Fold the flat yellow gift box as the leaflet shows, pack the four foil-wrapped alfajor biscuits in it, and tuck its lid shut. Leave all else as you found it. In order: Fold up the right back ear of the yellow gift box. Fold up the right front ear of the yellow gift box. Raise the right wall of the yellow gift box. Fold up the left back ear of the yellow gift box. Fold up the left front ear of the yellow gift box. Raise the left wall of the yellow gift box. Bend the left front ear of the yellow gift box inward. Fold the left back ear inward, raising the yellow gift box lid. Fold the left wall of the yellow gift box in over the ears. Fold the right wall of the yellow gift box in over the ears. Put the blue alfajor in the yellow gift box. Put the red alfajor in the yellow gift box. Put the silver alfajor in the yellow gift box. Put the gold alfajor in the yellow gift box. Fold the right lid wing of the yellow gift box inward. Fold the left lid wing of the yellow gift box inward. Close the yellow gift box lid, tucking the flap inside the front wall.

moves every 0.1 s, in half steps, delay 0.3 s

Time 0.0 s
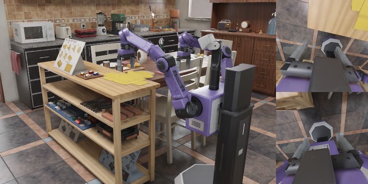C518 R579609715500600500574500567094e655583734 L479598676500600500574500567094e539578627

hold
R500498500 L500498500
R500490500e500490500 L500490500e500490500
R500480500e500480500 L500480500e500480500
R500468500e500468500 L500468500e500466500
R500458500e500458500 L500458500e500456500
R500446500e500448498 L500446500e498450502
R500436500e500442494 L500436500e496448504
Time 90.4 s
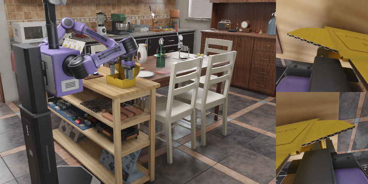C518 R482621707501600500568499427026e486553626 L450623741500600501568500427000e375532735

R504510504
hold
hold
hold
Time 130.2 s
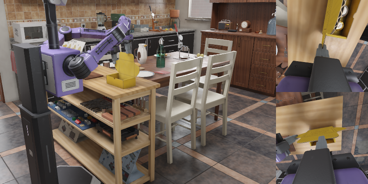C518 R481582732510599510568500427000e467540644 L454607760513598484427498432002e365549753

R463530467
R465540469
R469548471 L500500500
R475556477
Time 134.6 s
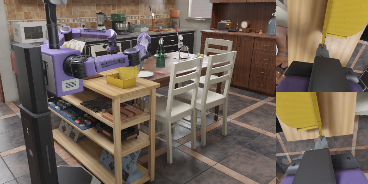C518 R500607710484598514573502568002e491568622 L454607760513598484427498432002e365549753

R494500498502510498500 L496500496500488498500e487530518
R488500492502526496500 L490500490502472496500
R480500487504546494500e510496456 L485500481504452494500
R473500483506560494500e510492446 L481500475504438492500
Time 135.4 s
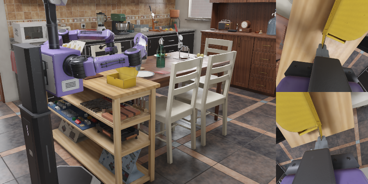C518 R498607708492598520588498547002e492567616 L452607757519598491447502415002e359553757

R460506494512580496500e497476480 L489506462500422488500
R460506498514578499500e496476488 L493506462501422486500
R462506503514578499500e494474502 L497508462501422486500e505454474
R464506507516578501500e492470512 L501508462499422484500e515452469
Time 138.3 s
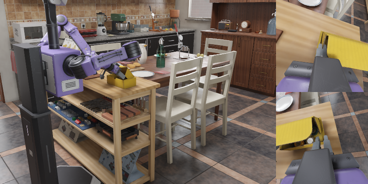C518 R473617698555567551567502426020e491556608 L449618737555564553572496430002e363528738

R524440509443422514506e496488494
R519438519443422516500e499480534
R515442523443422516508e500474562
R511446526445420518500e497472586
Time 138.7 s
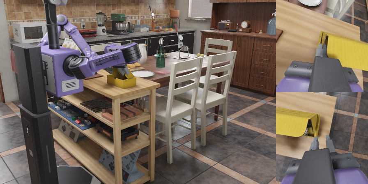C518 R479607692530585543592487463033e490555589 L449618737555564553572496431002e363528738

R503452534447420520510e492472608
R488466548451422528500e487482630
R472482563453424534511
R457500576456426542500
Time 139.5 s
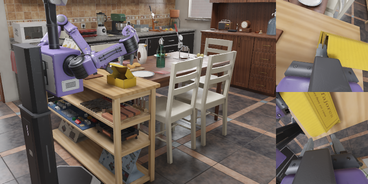C518 R477597705485599496588515545069e486550620 L449618737555564553572496431002e363528738

R456548546e457544570 L500502502500500500512
R477538521 L498502504
R492522508 L494502502500500500511
R498510502502502500500 L471498481
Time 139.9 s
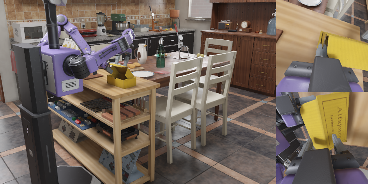C518 R466601718472592474568538562069e473555647 L449618737555564553572496430002e363527738

L443496462498504502500
L425490481495522518500
L423484515493542534508
L440482540494562542500e348514550
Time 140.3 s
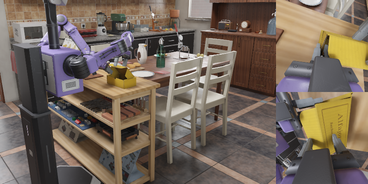C518 R464605720471592473568539563069e471558651 L447619736555564553572496430014e362527738

L464484543494572542510e368528545
L489488536495580538500e406540540
L509490530497582536511e444550540
L519494527497586534500e476558545
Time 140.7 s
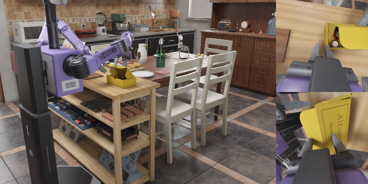C518 R464605720472592474568539562069e471558651 L434616738553577535549506413032e340527744

L525496523499588534511e504564548
L527498521499588532500e526562543
L529500517499588530510e547558536
L535504515497590526500
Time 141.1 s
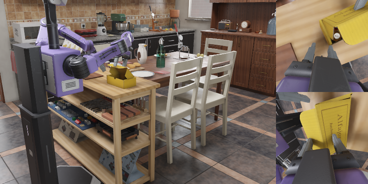C518 R464605720471592474568539562069e471558651 L436615743548587513510509401054e333533749

L540510512495590522505
L546518506493584516500
L546526498494574508500
L540542490496552502500
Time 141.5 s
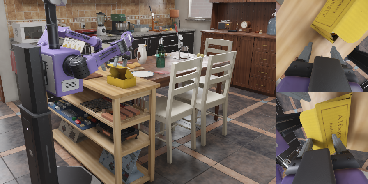C518 R464605720471592474568539562069e471558651 L440615746533594491460506408070e339543755

L531558485
L519552485498512498500
hold
L502516496
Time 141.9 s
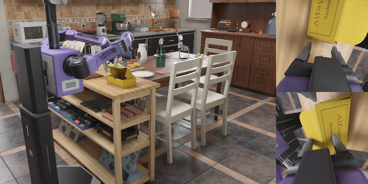C518 R464605720471592474568539562069e471558651 L447620746522595477428500431069e352550757

L502516498500500502500
hold
hold
R500508500508500490500
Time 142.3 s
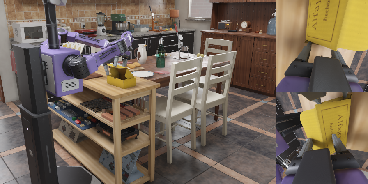C518 R464605720472592474568539562069e471558651 L449624745523594476426500433069e355552757

R500514500519500479494
R502518500527500469500
R504516500531500465495
R506516502533500463500e536486445
R508516504533500463494e532492449 Le502508502
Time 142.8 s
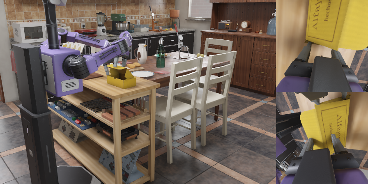C518 R464606720478595479570530564063e473558648 L449624745523594475426500433069e355552757

R510514506533498463500e528494453
R510514508533500463493e522494459
R512512508533498463500
R512512508533500465500
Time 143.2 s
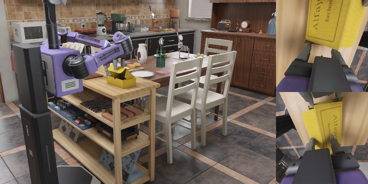C518 R464609720498600498574503567053e479555639 L449624745523594476426500433069e355553757

R510510508523500475500
hold
R506506504504500494500
R506506502502500498492
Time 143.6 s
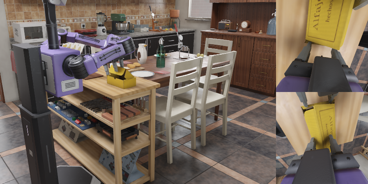C518 R465610721518597517571476566047e482554633 L449624745523594475426500433069e355553758

R506504502
hold
hold
hold
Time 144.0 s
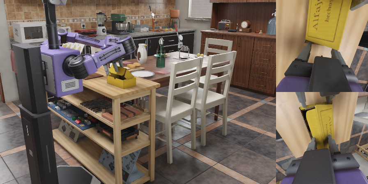C518 R465610721522595521570470565039e483553631 L449624745523594475426500433069e355553758

hold
R502514498506502490500
R496522494515502483496
R494532490523502473497e509500482
R492536490527500469496e509502484
R494538490529500467500e506504490
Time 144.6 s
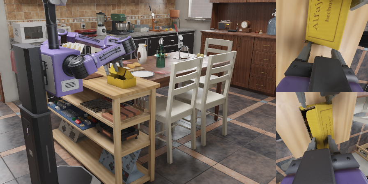C518 R465611721524594522570467564039e483553631 L449624745523594475426500433069e355553758

R492538490523500473506e502504500
R485538483498500500500e502508502
R477536477471500531520e502514506
R473530475454500550500e502518510
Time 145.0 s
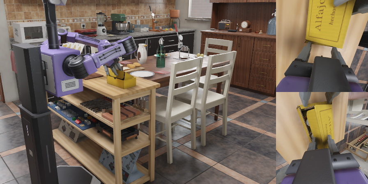C518 R463616719539584537562446557041e484553629 L449624745523594475426500433069e355553758

R477522477450502556507e501522516
R483518485454500552500
R490516492460500546500
R496518498473500531500
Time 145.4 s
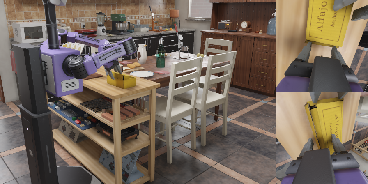C518 R460621715528593525568463563072e485554629 L449624745523594475426500433069e355553758

R498520500485500517500
R500518500
hold
hold
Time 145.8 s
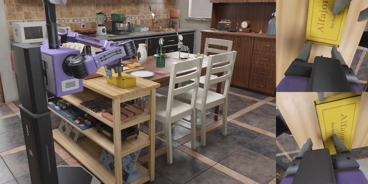C518 R458623714505600504574494567072e484558633 L449624745523594475426500433069e355553758

hold
R504464498 L492478502
R506424492500500502503e495464486 L480442503504498502500
R515392475e499450464 L464410495508498504500
R520386453500500500503e504452446 L447396480512498504500
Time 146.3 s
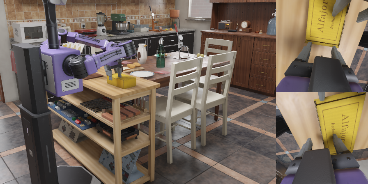C518 R458624714504600504574494567072e484558633 L449624745523594475426500433069e355553758

R527394431e509454428 L437398466516500505500
R533406423e509460420 L434408457516500507500
R535422429e509468426 L441422462514500507500
R528438441 L451440468512500506500
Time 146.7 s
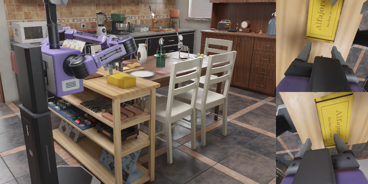C518 R460608709504600504574495567078e484550626 L443611743521596480427502432069e348545755

R517462463 L469462481
R509482480498500500503 L482480491504500502500
L494494498
hold
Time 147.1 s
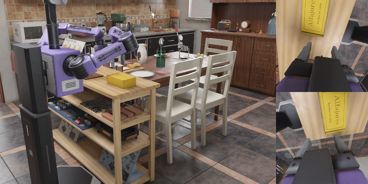C518 R465597699504600504574494567078e486546616 L435599738519597487426505432069e342539753

R500500500
hold
hold
hold
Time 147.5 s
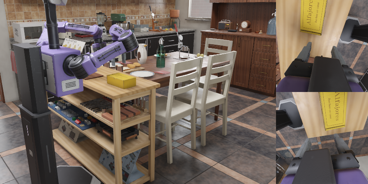C518 R466594697504600504574495567081e486545614 L433597737518598488426505432069e340537752

hold
hold
hold
hold
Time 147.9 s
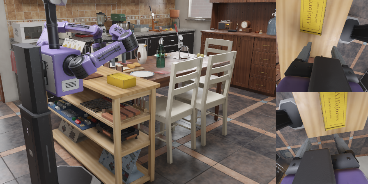C518 R466594697504600504574495567081e486545614 L433597736518598488426505432069e340537752

L500500498
hold
hold
hold
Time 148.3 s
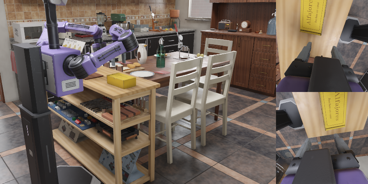C518 R466594697504600504574495567081e486545614 L433597736518598488426505432069e340537752

hold
hold
hold
hold
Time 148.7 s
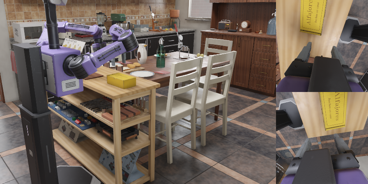C518 R466594697504600504574495567081e486545614 L433597736518598488426505432069e340537752

done
